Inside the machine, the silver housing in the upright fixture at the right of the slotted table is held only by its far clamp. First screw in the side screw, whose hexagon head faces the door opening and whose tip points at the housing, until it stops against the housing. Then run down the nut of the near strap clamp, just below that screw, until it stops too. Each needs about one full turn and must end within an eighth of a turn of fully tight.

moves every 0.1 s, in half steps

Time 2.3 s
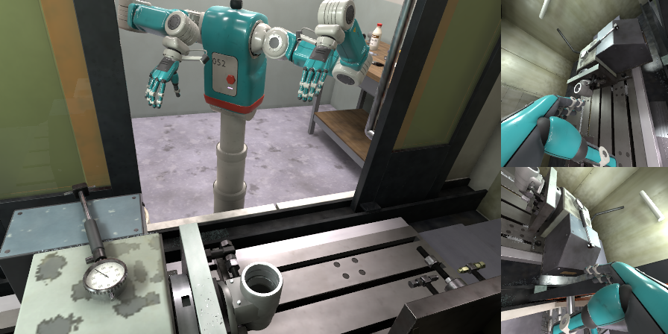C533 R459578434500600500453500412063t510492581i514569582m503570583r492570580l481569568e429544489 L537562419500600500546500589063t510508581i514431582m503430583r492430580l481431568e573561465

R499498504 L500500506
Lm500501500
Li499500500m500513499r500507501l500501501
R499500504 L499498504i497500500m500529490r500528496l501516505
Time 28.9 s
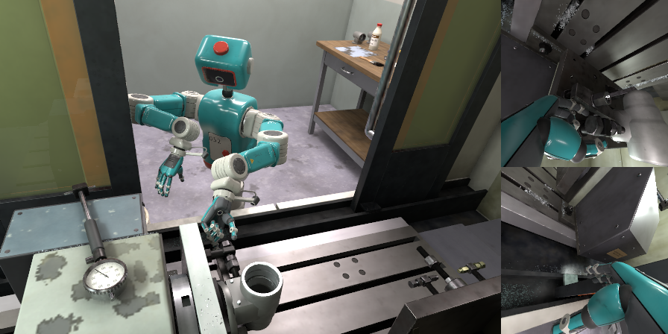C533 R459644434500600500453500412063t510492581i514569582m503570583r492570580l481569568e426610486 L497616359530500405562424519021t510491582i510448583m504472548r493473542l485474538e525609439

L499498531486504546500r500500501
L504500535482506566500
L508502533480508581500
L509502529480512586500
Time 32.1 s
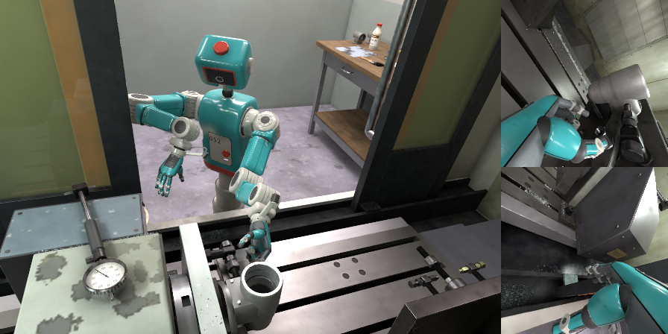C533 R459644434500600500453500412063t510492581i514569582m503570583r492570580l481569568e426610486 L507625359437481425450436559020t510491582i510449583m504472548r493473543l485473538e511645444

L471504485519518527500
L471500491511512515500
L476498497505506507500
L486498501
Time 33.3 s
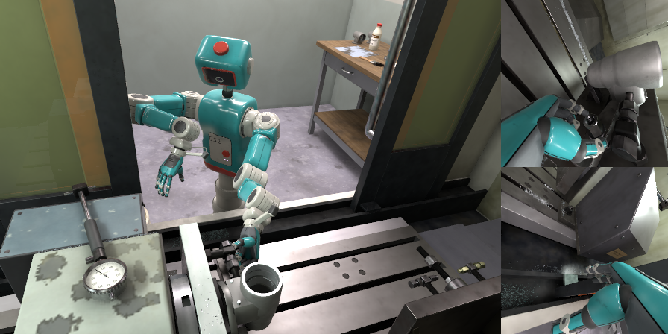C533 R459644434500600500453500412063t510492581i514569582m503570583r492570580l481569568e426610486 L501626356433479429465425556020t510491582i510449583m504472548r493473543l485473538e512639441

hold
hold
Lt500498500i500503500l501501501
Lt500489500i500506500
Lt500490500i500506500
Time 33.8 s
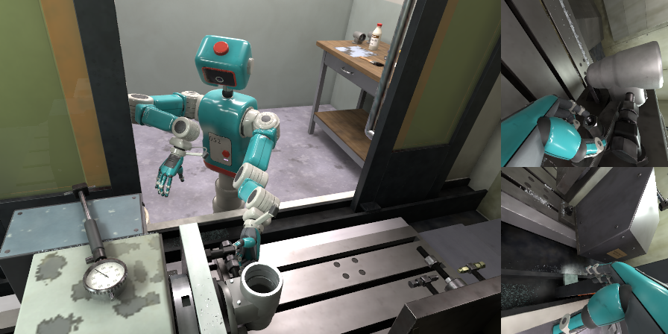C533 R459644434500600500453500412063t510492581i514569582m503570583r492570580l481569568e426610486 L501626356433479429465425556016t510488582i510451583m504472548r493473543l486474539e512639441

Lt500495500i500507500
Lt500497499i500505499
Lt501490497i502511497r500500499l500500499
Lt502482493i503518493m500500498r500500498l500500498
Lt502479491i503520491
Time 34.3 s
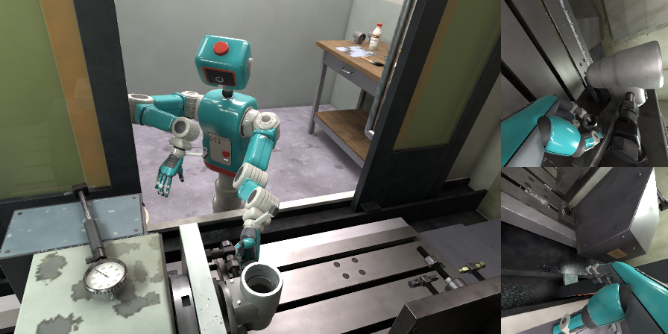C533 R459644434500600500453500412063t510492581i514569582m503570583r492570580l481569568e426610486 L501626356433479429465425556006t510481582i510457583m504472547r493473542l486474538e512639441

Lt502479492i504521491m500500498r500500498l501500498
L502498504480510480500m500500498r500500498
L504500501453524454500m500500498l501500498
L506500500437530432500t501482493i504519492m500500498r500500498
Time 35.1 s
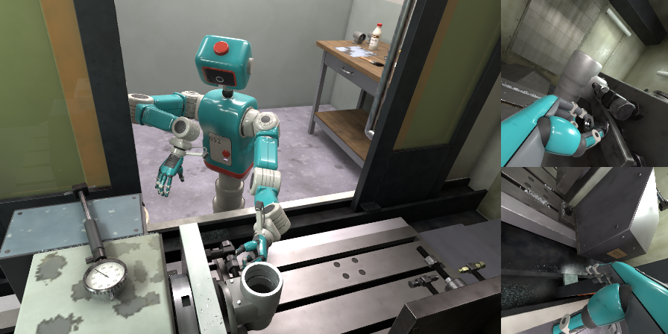C533 R459644434500600500453500412063t510492581i514569582m503570583r492570580l481569568e426610486 L502626355412506453454513588007t512482582i510457583m504472543r494474538l486474534e523640440

L498494509433486418500m500499499r500499499
L496496510438478428500
L495496512445474441500t497484494i502513495l500499500
L495498512448474450500t497482493i503515494r500499499
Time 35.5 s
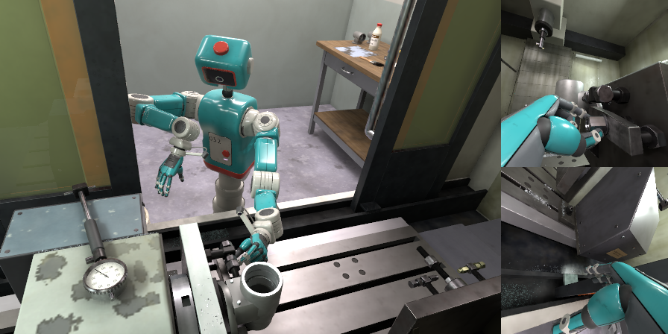C533 R458644434500600500453500412063t510492581i514569582m503570583r492570580l481569568e426610486 L501626355428521434461567563007t512481582i510457583m504471542r494473538l486473534e523643441

L494498510453472456500t498481493i504518493
L495498512455470463500t498480492i504521491
L495498512455470466500
L495498509463474473500t498481493
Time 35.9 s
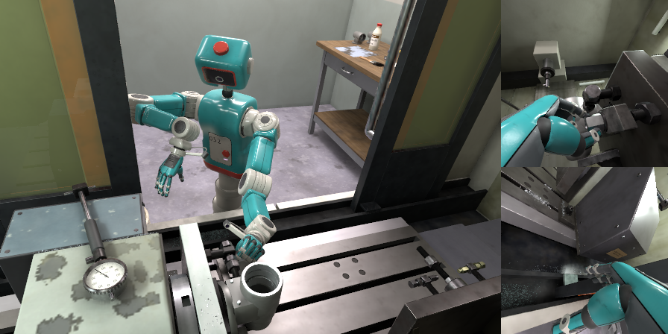C533 R458644434500600500453500412063t510492581i514569582m503570583r492570580l481569568e426610486 L501626355447513416472591531006t511480582i510456583m504471542r494472537l486472534e516644442

L496496510478484486500t499483493i504520491
L498496509491494495500t499484494i504519492
Lt499485495i503518493
Lt500486495
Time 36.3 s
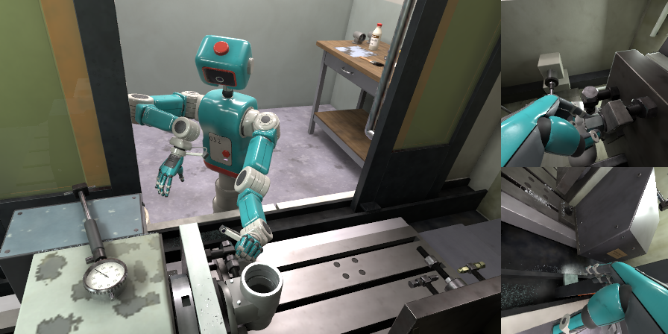C533 R459644434500600500453500412063t510492581i514569582m503570583r492570580l481569568e426610486 L501626355452509413474594524007t510480582i510456583m504471542r494472537l486472534e514643442

Lt500488496i503515495
L501496508498500499500t500495499i501506499
Lt500501500i500499500
L502496507507506504500t500502500i499497500
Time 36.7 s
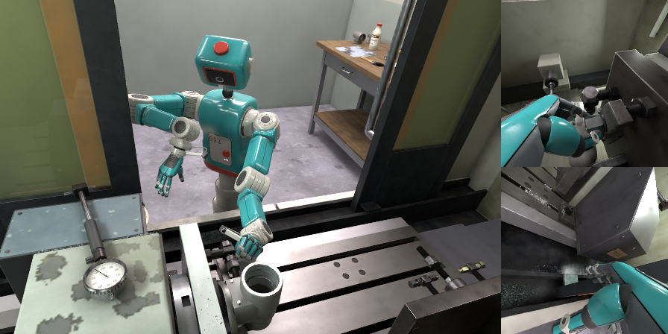C533 R459644434500600500453500412063t510492581i514569582m503570583r492570580l481569568e426610486 L501626355452509413475594524008t509481582i510455583m504471542r494472537l486472534e514643442

L503498505519514511500t500504500i500496500
L506498505531520522500t500506500i500495500m500501503r500500502l500500501
L506496505539526531500i500497500m500501504r500501502l500500502e548504497
L506494505545528537500m500501505r500502503l500501503e560492492
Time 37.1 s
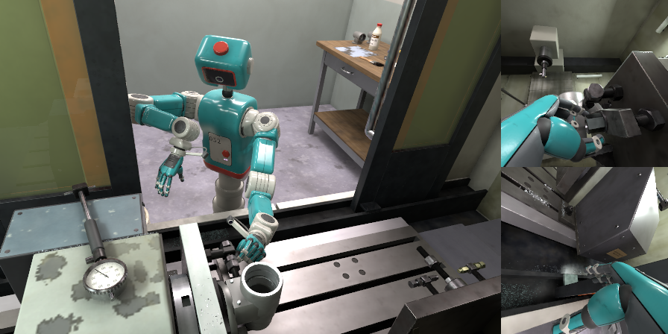C533 R459644434500600500453500412063t510492581i514569582m503570583r492570580l481569568e426610486 L501626355436519425466580549016t509487582i510450583m504472545r494473539l486473535e520644442

L506496505547528541500m500500504r500501504l500501502e553480491
L503496505547526549500l501502502e528478492
L500496506552526556500t501500500l500501502
L498496506555524564500r500500501
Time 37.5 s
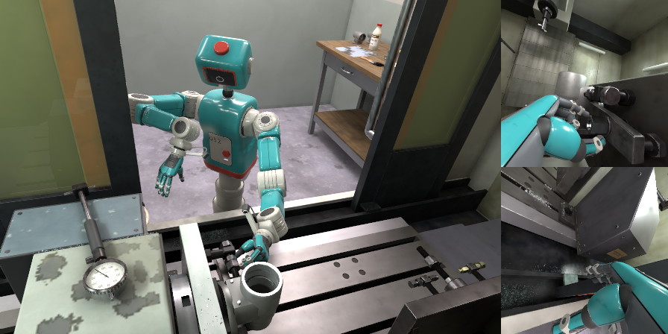C533 R459644434500600500453500412063t510492581i514569582m503570583r492570580l481569568e426610486 L502626355420518443457549576017t509488582i509450583m504472548r494473542l486474538e528641440

L499500507565518578500m500500501r500500501l500500501
L499502507571508589500e483494498
L499502510571496591500
L495502512573484590500
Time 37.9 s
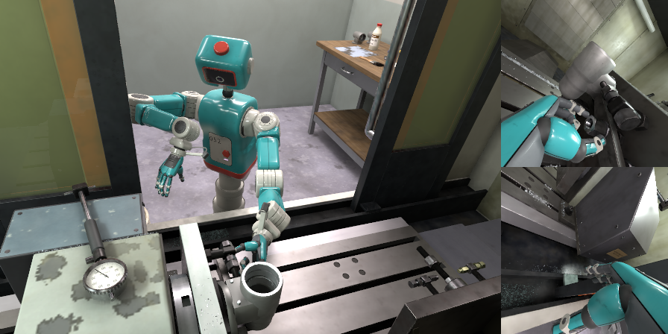C533 R459644434500600500453500412063t510492581i514569582m503570583r492570580l481569568e426610486 L502626355413492452454481587017t510488582i509450583m504472549r494473543l486474539e526640440

L494500513574472586500
L492498512569466576500
L495498509544474547500
hold
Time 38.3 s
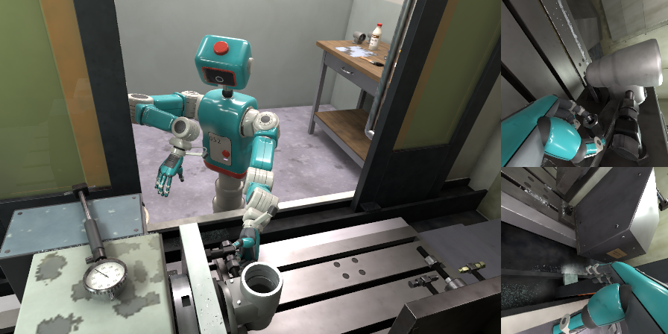C533 R458644434500600500453500412063t510492581i514569582m503570583r492570580l481569568e426610486 L501626356433480429464425556017t510488582i509450583m504472549r494473543l486474539e518640441

L502498504503498503500
hold
Lt500499500i501502500
Lt500495500i501506500
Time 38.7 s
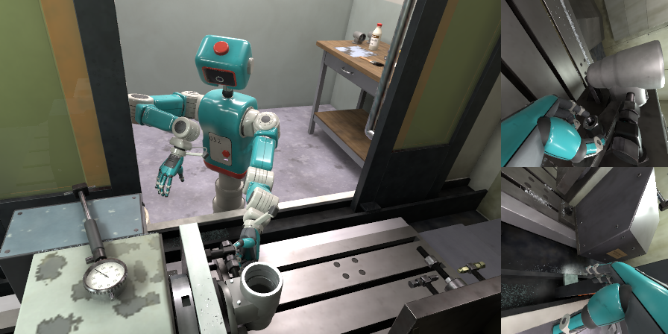C533 R459644434500600500453500412063t510492581i514569582m503570583r492570580l481569568e426610486 L501626355433480429464425555016t510488582i510451583m504472549r494473543l486474539e518640440

Li500506500
Lt500496500i500506500
Lt500496500
Lt500499500i500503499
Lt501491498i502511497m500500499
Lt501484495i503518493m500500498r500500498l500500498
Lt502480492i504521490l501500498
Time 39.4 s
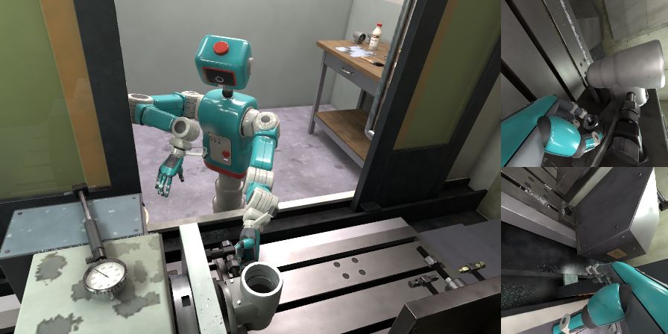C533 R459644434500600500453500412063t510492581i514569582m503570583r492570580l481569568e426610486 L501626355433480429464425555008t510482582i510458583m504472548r494473543l486474538e518640440

L503498505482510484500m500500498
L506498502456524456500i504521491m500500498r500500498l501500498
L507496501437530435500t500481493m500500498
L506494502431526424500i504520491m500500498r500500498
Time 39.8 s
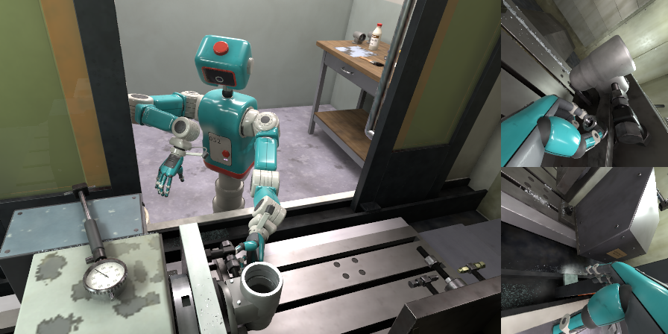C533 R459644434500600500453500412063t510492581i514569582m503570583r492570580l481569568e426610486 L501626355416485447457460581007t511482582i510458583m505472545r494474540l487474536e523641440

L505494504432516420500t500482494i504519492m500500498r500500498l500500499
L502492507433506415500t499485495i503516494m500500498
L501492508433494415500t498487496i502513495m500500498
L498494509433486418500t498489497i502511496l500499499
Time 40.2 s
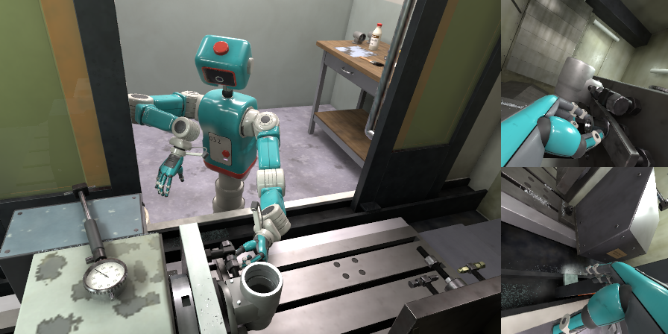C533 R459644434500600500453500412063t510492581i514569582m503570583r492570580l481569568e426610486 L502625355414511450455529584008t512483582i510458583m505472543r494474538l486474535e527639440

L498496511438480428500t497491497i501510497m500499499r500499499
L497498513448476441500i501509497
L495500512454474452500t497489497i502511497l500499500
L494500513455474458500t497487496i502513495r499499499
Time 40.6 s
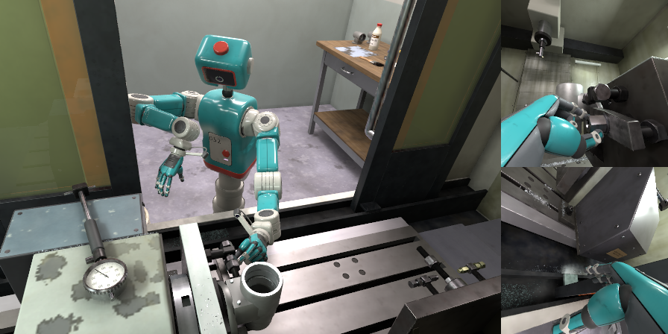C533 R459644434500600500453500412063t510492581i514569582m503570583r492570580l481569568e426610486 L502626355431521430463573558008t512482582i510457583m505471542r494473538l486473534e525643441

L494498513455474463500t497485495i503517493
L494498510455472466500m500500499
L494498510458470469500t498487496
L495496512472480481500i503518493l500500499
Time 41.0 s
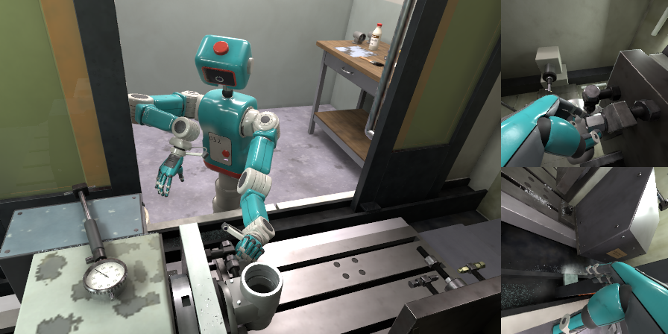C533 R459644434500600500453500412063t510492581i514569582m503570583r492570580l481569568e426610486 L501626355448512415472591530007t510481581i510457583m505471541r493472537l486473534e516643442

L498496509487492491500
hold
Lt500488496i503516494
hold
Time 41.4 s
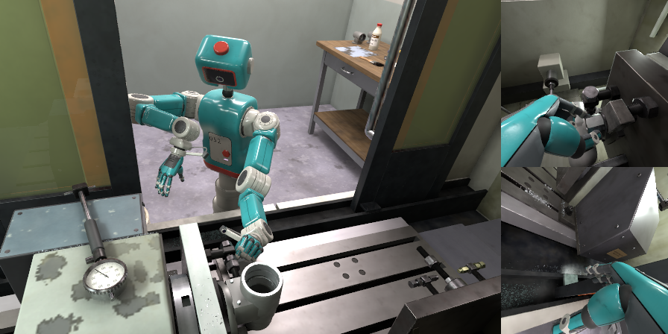C533 R459644434500600500453500412063t510492581i514569582m503570583r492570580l481569568e426610486 L501626355452509413475594524008t510481582i510457583m505471541r493472537l486473533e515642442

Lt500489497
L499496510t500488496
L498496511t500487496i502516494
L498496511
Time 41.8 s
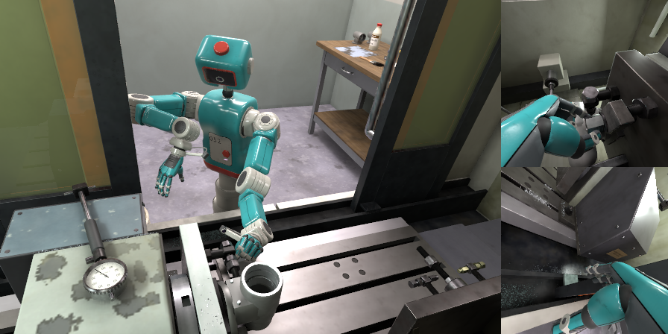C533 R459644434500600500453500412063t510492581i514569582m503570583r492570580l481569568e426610486 L501625355452509413475594524008t509481582i510457583m505471541r493472537l486473533e514643442

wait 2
Lt501490497i502512496
Lt501497499i501504499
L502498510510506506500t500501500i500499500
L505500510522514514500t500503500i500497500
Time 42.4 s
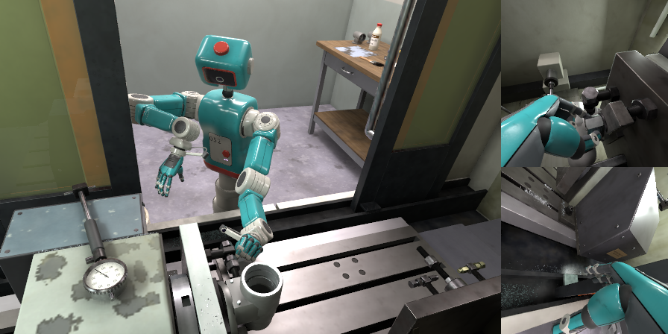C533 R459644434500600500453500412063t510492581i514569582m503570583r492570580l481569568e426610486 L501626356450510414474593526009t509482581i510455583m505471541r493472537l486473533e514644442

L506498508533522523500t500505500i500496500
L506496505540526530500t500505500i500495499m500501503r500500502l500501502
L506496502544528535500t501504500m500501505r500501503l500501503
L506496502544528541500i500498500r500501505
